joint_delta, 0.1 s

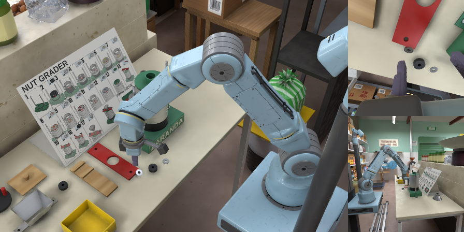R joints -37 32 -5 109 -7 46 -18, 463 267 71, 0 1 -100, 58 -81 0, 68. Torso joints 503. Base. Camera -158 844 1091, 45 -55 -70, -78 -63 0

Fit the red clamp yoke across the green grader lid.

R464536442428531556597500 B500500500
